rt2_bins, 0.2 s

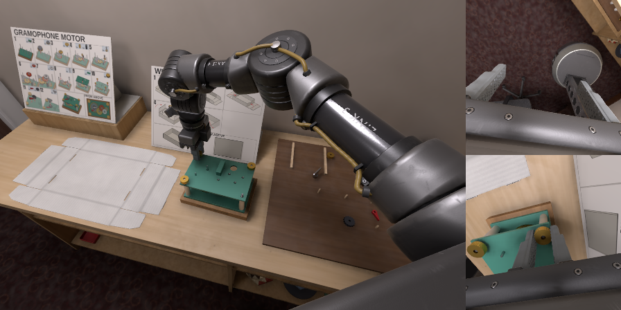R 621 -58 113, 0 0 -100, 82 -57 0, 23. L 295 458 311, 0 0 -100, 0 -100 0, 110. Base. Head -17 48. Camera 125 -23 648, 64 -19 -75, -29 -96 0

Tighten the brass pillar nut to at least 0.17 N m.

0 128 128 128 128 128 45 214 128 128 128 128 128 128 0 128 128 128 128 128
